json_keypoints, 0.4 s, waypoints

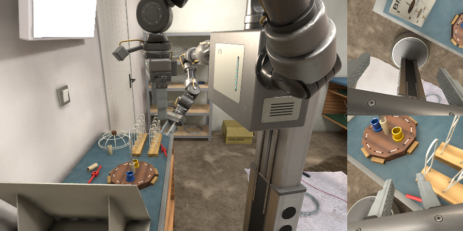R 290 -364 969, 63 40 -67, 53 -85 0, 37. L 380 160 1285, 0 0 -100, 0 -100 0, 110. Base. Camera 441 682 1451, -17 -92 -34, -98 19 -1
{"right": {"points": [214.6, -411.3, 1049.3, 275.0, -339.6, 969.1, 305.4, -388.2, 969.0]}, "left": {"points": [380.0, 160.1, 1405.1, 380.1, 95.0, 1285.1, 379.9, 225.0, 1285.0]}, "base": [0.0, 0.0, 0.000]}

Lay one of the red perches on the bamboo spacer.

{"right": {"points": [193.5, -421.5, 979.9, 277.1, -381.5, 898.5, 284.6, -438.4, 898.5]}, "left": {"points": [380.1, 160.2, 1405.3, 380.2, 95.1, 1285.4, 380.0, 225.1, 1285.3]}}
